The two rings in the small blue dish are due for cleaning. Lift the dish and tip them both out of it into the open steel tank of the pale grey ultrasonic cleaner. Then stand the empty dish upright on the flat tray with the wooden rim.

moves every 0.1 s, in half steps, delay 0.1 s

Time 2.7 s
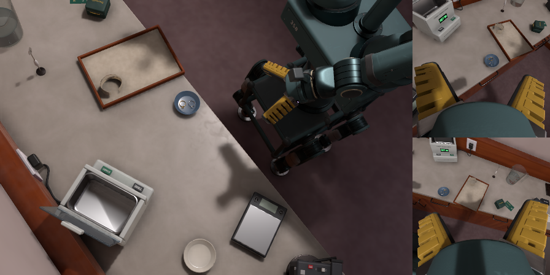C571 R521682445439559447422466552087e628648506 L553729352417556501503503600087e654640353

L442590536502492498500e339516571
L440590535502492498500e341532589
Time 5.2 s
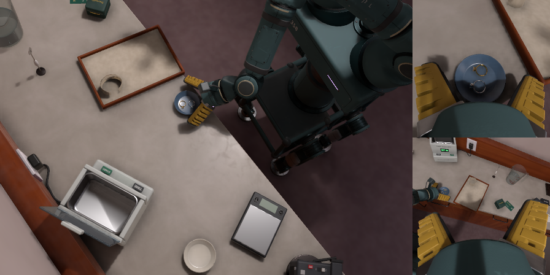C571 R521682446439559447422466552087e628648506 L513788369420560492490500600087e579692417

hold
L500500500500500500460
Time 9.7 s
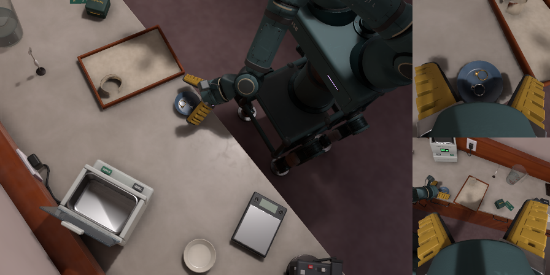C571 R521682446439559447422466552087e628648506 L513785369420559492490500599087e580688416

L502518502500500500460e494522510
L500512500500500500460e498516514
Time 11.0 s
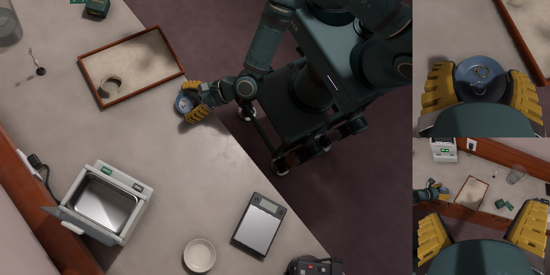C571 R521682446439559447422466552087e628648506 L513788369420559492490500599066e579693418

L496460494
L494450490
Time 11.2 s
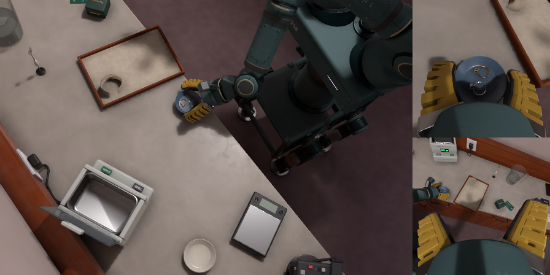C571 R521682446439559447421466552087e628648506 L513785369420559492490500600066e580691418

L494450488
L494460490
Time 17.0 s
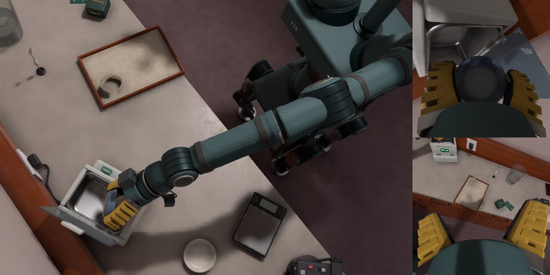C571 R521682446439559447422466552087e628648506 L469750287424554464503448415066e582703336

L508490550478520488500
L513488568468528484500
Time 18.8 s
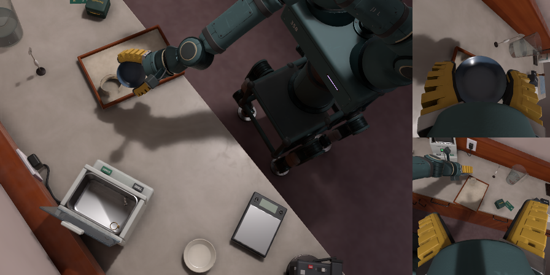C571 R521682446439559447422466552087e628648506 L474756376418558498460445573066e579683406

L495542576450548498500e501560574
L495546570450546500500
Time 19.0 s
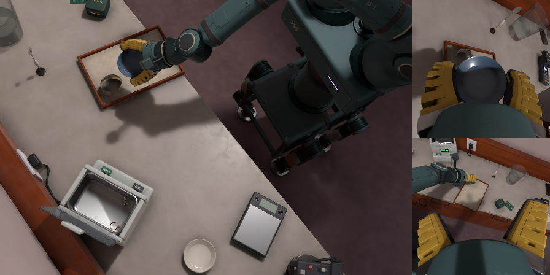C571 R521682446439559447422466552087e628648506 L474760385419558502474460588066e579688414

L496552556456540502500
L496558546462534502500
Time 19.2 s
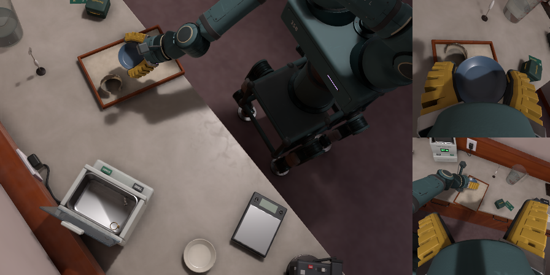C571 R522682446439559447422466552087e628648506 L473765392419559505490477597066e579695421

L496558530474522502500
L498560522482514502500
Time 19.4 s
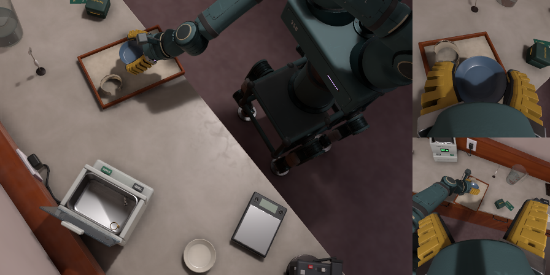C571 R521682446439559447422466552087e628648506 L473771397420559507503492600066e579702426

L500556510e496552514
L500546504498502500500e496544508
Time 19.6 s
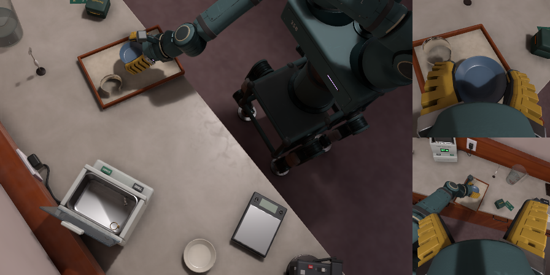C571 R521682446439559447422466552087e628648506 L472778400420559508509499600066e579708428

L500534500
L500524500
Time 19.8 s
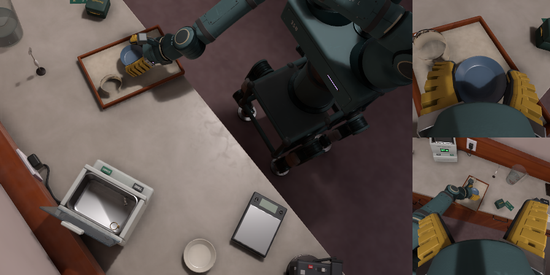C571 R521682446439559447422466552087e628648506 L472783400420559508509500600066e579713429

L500512500
L500506500498500500517
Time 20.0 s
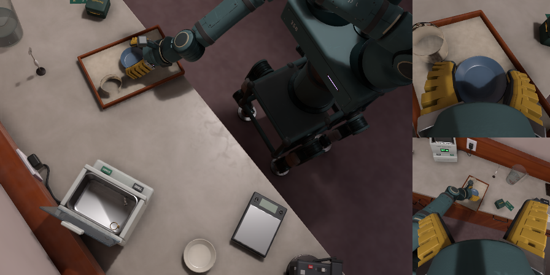C571 R521682446439559447422466552087e628648506 L472785400420559508509500600066e578715429

hold
L500504500
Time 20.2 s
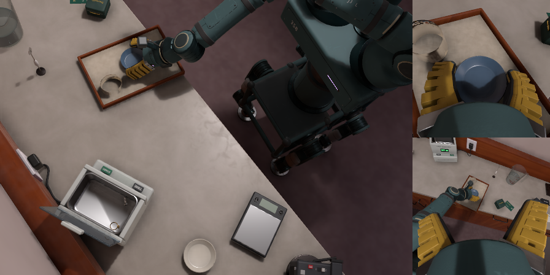C571 R522682446439559447422466552087e628648506 L472786400420559508509500600066e578716429

hold
hold
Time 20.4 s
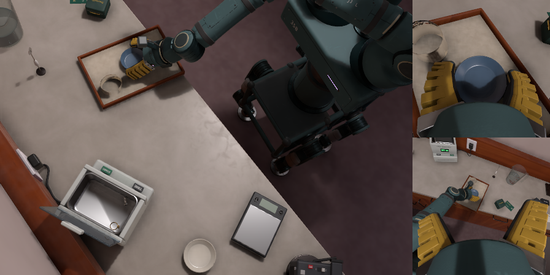C571 R522682446439559447422466552087e628648506 L472786400420559507510501600074e578716429

hold
hold
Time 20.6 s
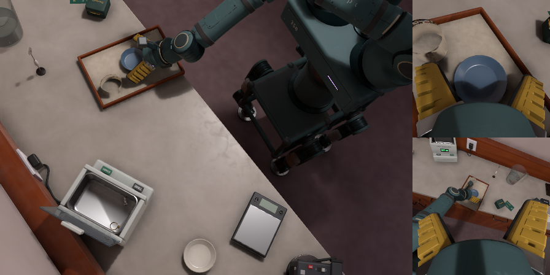C571 R521682446439559447422466552087e628648506 L472787400420559507510501600087e578716429

hold
L502492500
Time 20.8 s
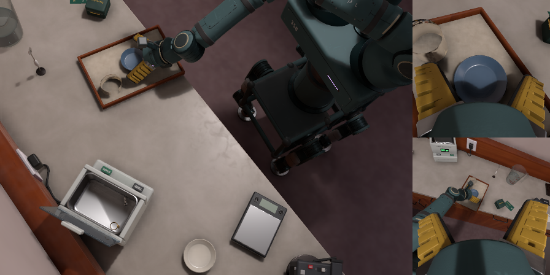C571 R522682446439559447422466552087e628648506 L472786400420559507509501600087e578716429

L506482500
L512466500
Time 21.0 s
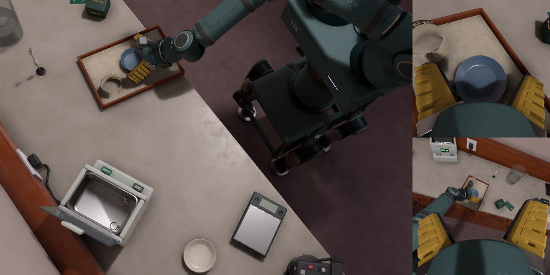C571 R521682446439559447421466552087e628648506 L473785400420559507509501600087e578716429

L520450498
L530432498e524440518
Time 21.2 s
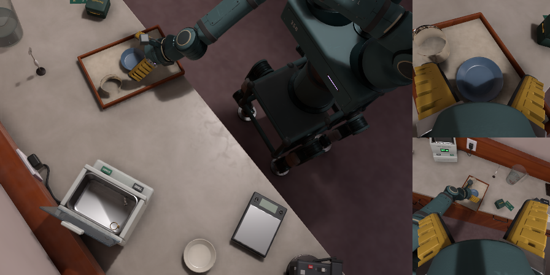C571 R521682446439559447421466552087e628648506 L474781400420559507509501600087e579713430

L538418498e532432522
L540416498e534430518
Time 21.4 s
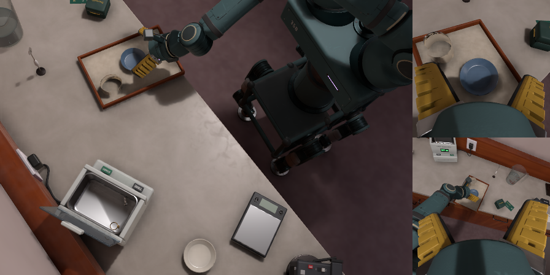C571 R521682445439559447421466552087e628648506 L478774400420559507510501600087e581707431

L534426496e532436512
L524448496e522454506
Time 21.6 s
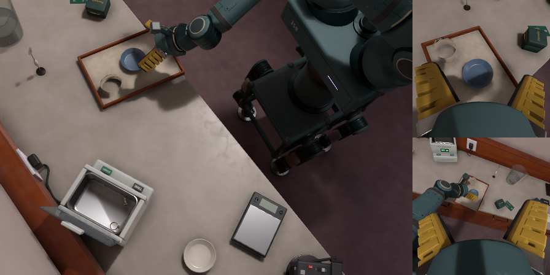C571 R522682446439559447421466552087e628648506 L482765400420559507510500600087e585699433

L516466498e516470504
L508486500
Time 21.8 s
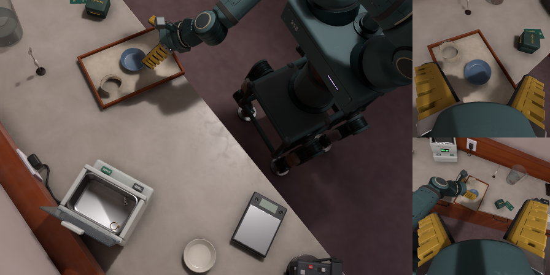C571 R522682446439559447421466552087e628648506 L484760399420559507509501600087e588694434

hold
hold
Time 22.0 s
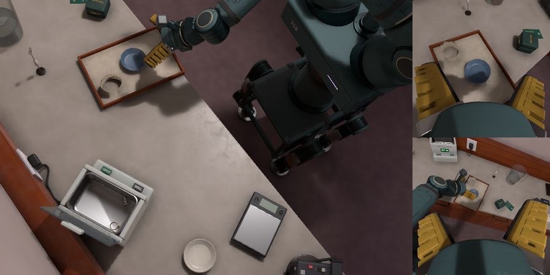C571 R522682446439559447421466552087e628648506 L485759399420559507510501600087e589692435

hold
hold
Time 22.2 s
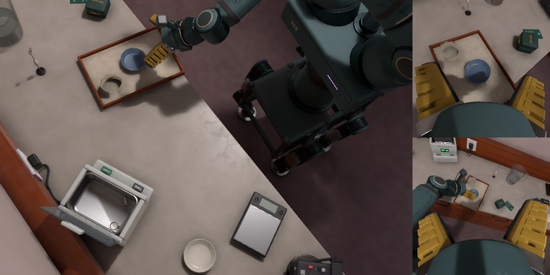C571 R521682446439559447421466552087e628648506 L485759399420559507509501600087e589692435

hold
hold
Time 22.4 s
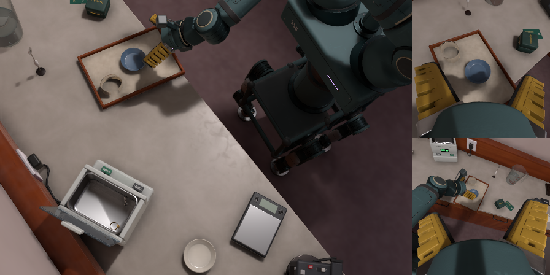C571 R522682446439559447422466552087e628648506 L485759399420559507509501600087e589692435

hold
hold
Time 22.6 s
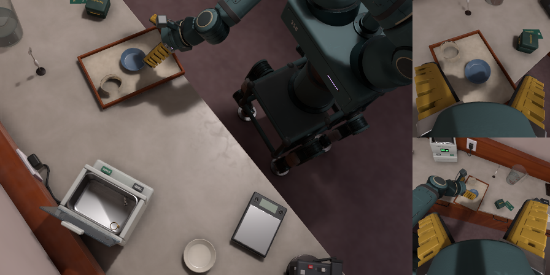C571 R522682446439559447422466552087e628648506 L485759399420559507509501600087e589692434

hold
hold
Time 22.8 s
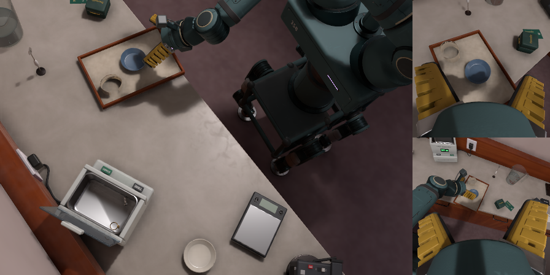C571 R522682446439559447422466552087e628648506 L485759399420559507509501600087e589692434

done
